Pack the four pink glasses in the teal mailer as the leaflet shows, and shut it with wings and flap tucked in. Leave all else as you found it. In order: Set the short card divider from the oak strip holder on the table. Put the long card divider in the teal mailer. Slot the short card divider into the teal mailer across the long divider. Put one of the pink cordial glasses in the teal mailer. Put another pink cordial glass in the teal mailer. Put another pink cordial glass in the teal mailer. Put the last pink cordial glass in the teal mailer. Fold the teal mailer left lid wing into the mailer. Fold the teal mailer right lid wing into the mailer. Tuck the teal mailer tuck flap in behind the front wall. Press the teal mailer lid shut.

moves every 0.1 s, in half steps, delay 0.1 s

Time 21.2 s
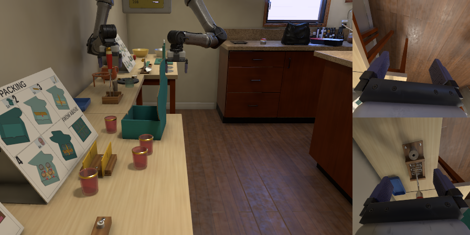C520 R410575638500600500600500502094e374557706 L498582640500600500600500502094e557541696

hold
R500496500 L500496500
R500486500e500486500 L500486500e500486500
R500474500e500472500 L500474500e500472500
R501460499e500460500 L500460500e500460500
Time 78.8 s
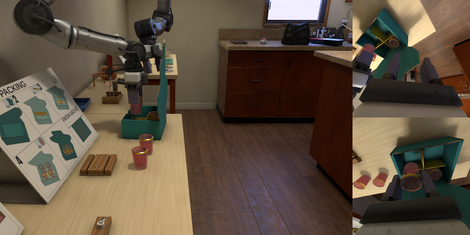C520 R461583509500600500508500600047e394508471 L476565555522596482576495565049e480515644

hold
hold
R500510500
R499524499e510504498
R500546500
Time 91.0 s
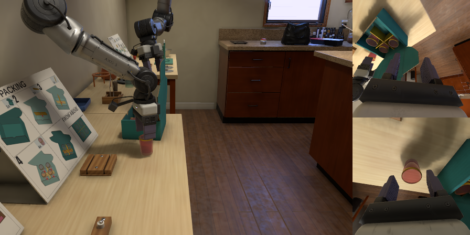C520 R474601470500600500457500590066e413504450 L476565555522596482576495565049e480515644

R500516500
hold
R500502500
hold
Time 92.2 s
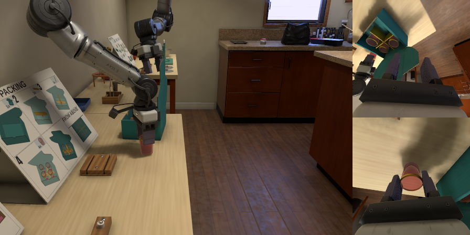C520 R474605470500600500457500590047e414505452 L476565555522596482576495565049e480515644

R486438506500504500500
R472432520500510500500
R461436540500516500500
R456440563500520500500
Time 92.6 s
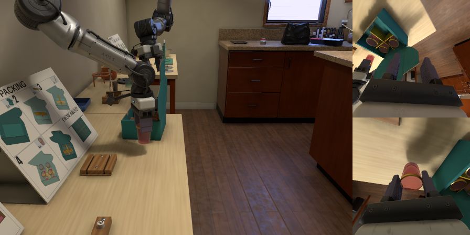C520 R471593471500600499460501592047e409500447 L476565555521596481576495565049e480515644

R461442577500522500500
R470448588501524501500
R476454594501524501500
R483466603500524500500
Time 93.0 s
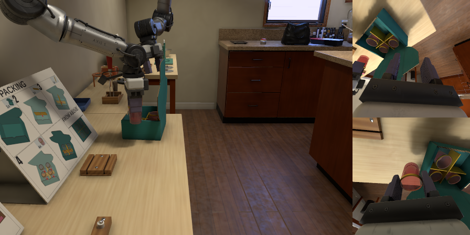C520 R463581486500600500474500597047e399498450 L476565555521596482576495565049e480515644

R490476610500526500500
R496490613500526500500
R501504607500524500500
R506516603501520499500
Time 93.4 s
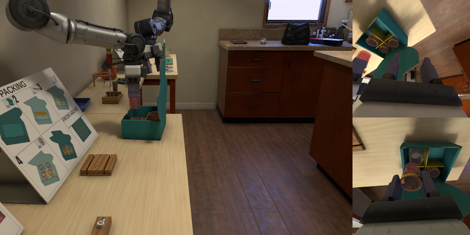C520 R460576507500600500492500600047e396505464 L476565555521596482576495565049e480515644

R508522595501518499500
R507526571500514500500
R505526544500510500500
R502520518
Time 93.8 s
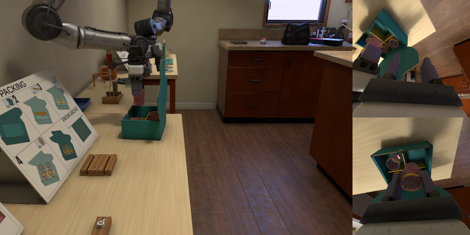C520 R461580526500600500505500600047e396512482 L476565556522596482576495565049e480515644

R500512506
R500506500
hold
hold
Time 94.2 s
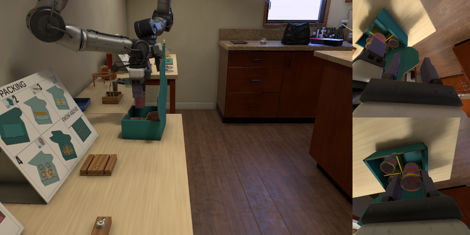C520 R462583529500600500507500600047e397513485 L476565555521596482576495565049e480515644

hold
R499510499
R499524499
R500546500
R500562500e521510507
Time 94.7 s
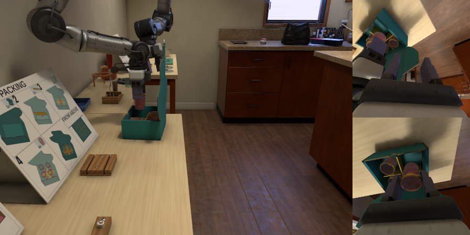C520 R462586529500600500507500600047e398514485 L476565555521596482576495565049e480515644

R501568499e526512508
R501566499e524512510
R500552500
R499536501
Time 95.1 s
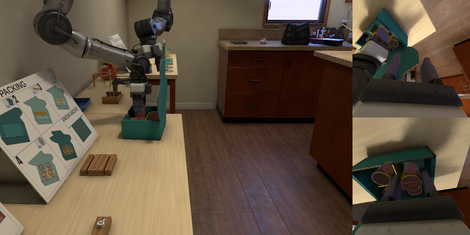C520 R462599528500600500507500600047e402516487 L476565555522596482576495565049e480515644

R500520500
R500512500500500500510
R500504500500500500503
hold
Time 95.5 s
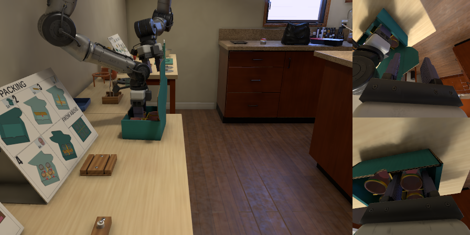C520 R462604529500600500507500600047e404517488 L476565555521596482576495565049e480515644

hold
hold
hold
hold
R500488500
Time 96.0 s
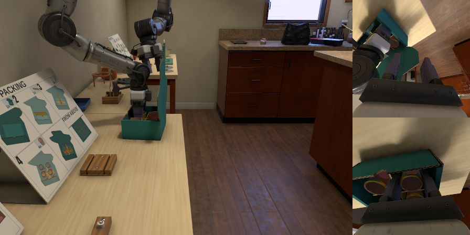C520 R462605529500600500507500600050e404517488 L476565555521596482576495565049e480515644

R500476500
R496456501
R489444506
R471438516
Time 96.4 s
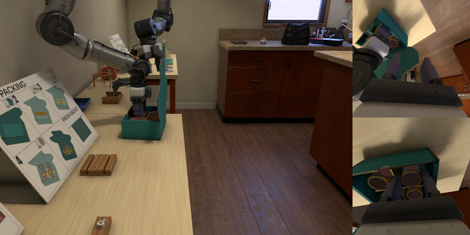C520 R462600529500600500507500600050e402516487 L476565555522596482576495565049e480515644

R452442526
R431448539
R419456546e444470509
R419462546 L500500500
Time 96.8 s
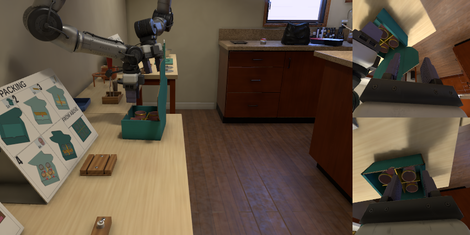C520 R453588534500600500507500600050e392511487 L476565555521596482576495565049e480515644

R427466541
R445474530
R462482522
R483492509
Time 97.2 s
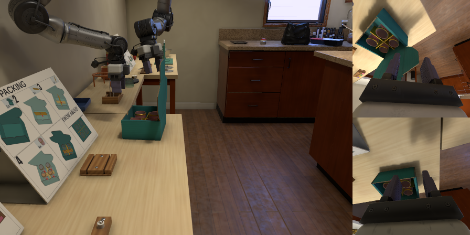C520 R438581542500600500507500600050e382505489 L476565555521596482576495565049e480515644

hold
hold
hold
B500500502
B500500508
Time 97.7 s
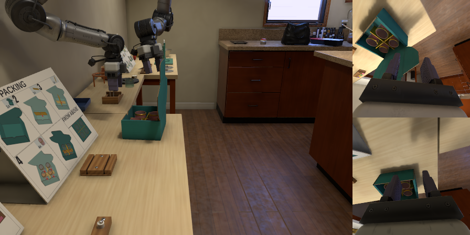C520 R435580543500600500507500600050e381504490 L476565555521596482576495565049e480515644

B500500517
B500500527
B500500536
B500500544
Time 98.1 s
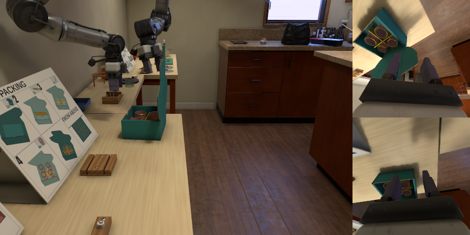C520 R436580542500600500503500600050e384504486 L476565556522596482573495568049e476515645

B500500552
B500500560
B500500567
B500500572
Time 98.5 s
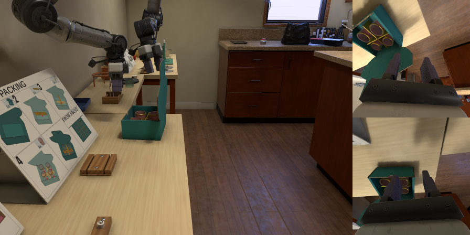C520 R439580540500600500489500599050e395504477 L476565559524596486563495578049e464515647

B500500577
B500500581
B500500584
B500500585
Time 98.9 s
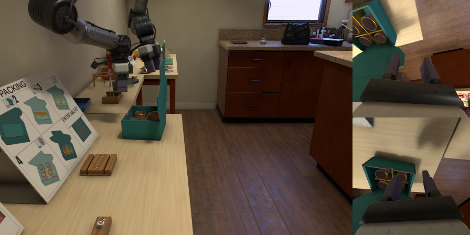C520 R444580537500600500467500595050e414504466 L476565564527596492544495589049e445515647

B500500586
B500500586
B500500585
B500500582
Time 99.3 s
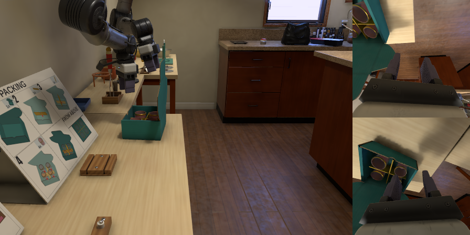C520 R450580534500600500445500584050e439504459 L474565569528596498521495598049e423515642

B500500579
B500500575
B500500570
B500500563
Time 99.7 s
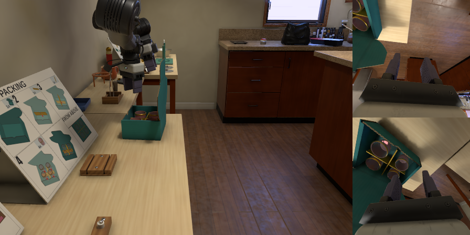C520 R455580534500600500428500569050e462504458 L472565573528596505498495600049e406515632

B500500556
B500500549
B500500541
B500500532
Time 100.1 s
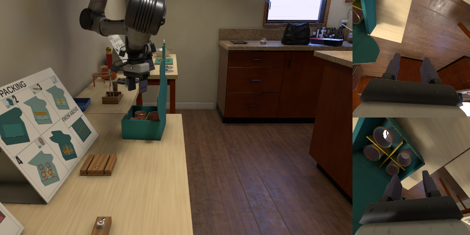C520 R460580534500600500417500556050e479504460 L469565575527596509482495598049e394515623

B500500522
B500500513
hold
hold
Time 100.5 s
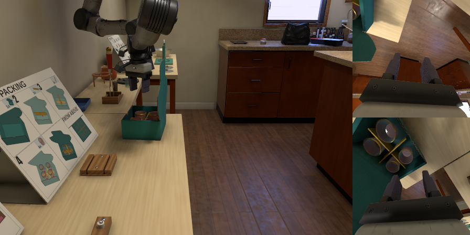C520 R462580535500600500413500550050e486504462 L468565576526596511475495597049e390515619

hold
R498494487500496500476 L487504502493494502477
R497488469503490500500 L472510503483486503500
R494476441506482500500 L452518503468472507500
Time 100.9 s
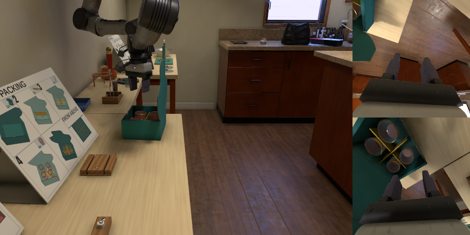C520 R462579533500600500412500548050e486504461 L467565577525596509472498596049e389514619

R493466415507476498500 L443524501455458512500
R493460404508470497500 L459524491444446521500
R494460400510468498500 L486522480438440526500e487492504
R500460397511468497500 L524518470438440532500
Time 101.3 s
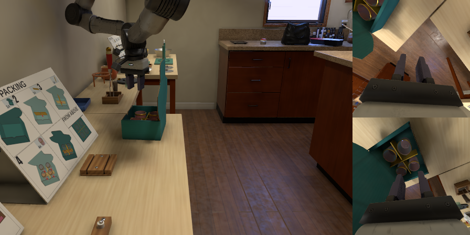C520 R460572516501600506405499532028e494494449 L457570576516597482443524578026e380509622

R506460394510468496500 L552512461442444536500
R521464398507472496500 L576506454448450542500
R544470409506478497500e582428468 L590504451452456543500
R570484428504488499500 L596502451457460544500
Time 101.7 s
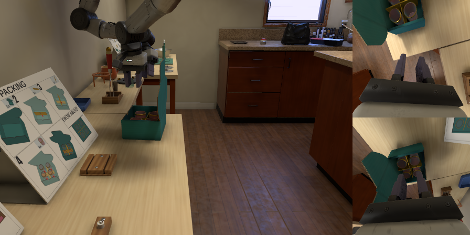C520 R463564495501599512401500511026e506478437 L469572567505586449412527538026e388514616

R584494448 L590498454460464547500
R583502469500498500500 L573498462468470541500
R571506485 L556498474478480531500
R544506495 L531500485489490517500
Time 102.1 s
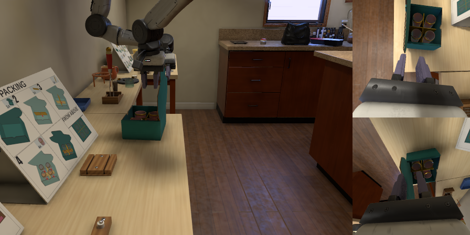C520 R479563485501599514400500507026e523466435 L486572559496570429401505511026e407520603

R521504498 L515500493496496507500
hold
hold
hold
R500506500 L499504496
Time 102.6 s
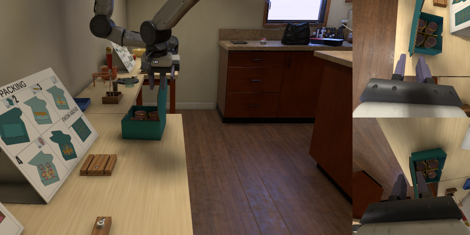C520 R484564485501599514400500507026e527464435 L489572557494567426400500508026e413521601

R501514501 L498510487
R503528503 L498518476499500499500
R503538503 L500526469
R501542504 L498528467
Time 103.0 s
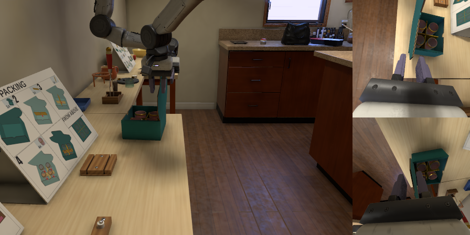C520 R484568485501599514400500507026e526466436 L489575554495567426400500508026e413521599

R500536503500500500474 L498524470501500499474
R500526503 L497518480
R500514503 L500510489500500500500
R501506501 L501504496
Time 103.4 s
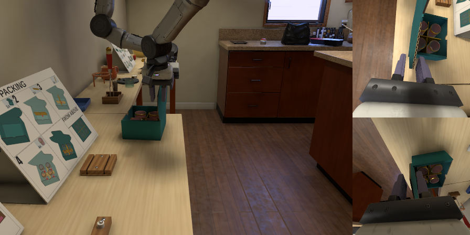C520 R484574486501599514400500507026e523470437 L488579549495567426400501508026e415521596

hold
hold
hold
R500500500
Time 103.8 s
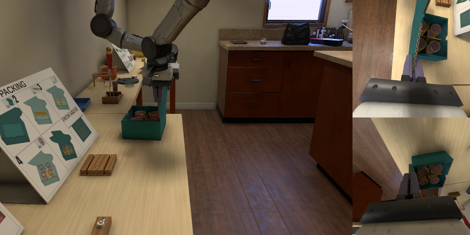C520 R484575486501599514400500507003e523471437 L489580548495567426400501508003e415521596

hold
hold
R494500500500514497500 L493500502500486500500
R487500502500528497500 L487500502500472497500
R482500502500536497500 L477502500500466497500
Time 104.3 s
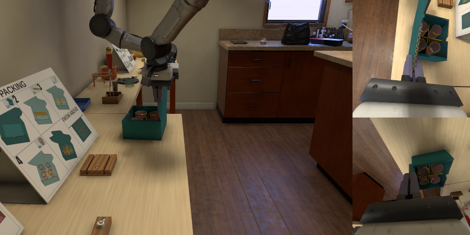C520 R484575486503599514401501513003e522471437 L488580549500567426400501502002e414521595

R483502503501536499500 L482502499499466499500
R486502503501536499500 L483502497499466499500
R486502503501534499500e473508499 L482502496499464499500
R486502506501534499500 L482502496499464499500
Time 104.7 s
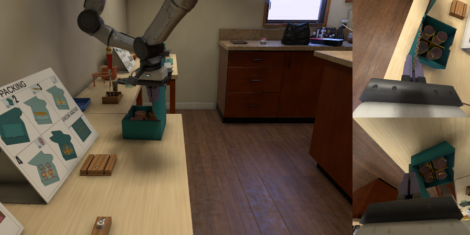C520 R480575487508599513407502537003e515472436 L484580548519566427403503477002e403517590

R487502504501536499500 L483502495499466499500
R487502507501536499500 L484502493499466499500
R487502507500536497500 L484504493499466499500
R487502507500536497500 L484504490499464499500
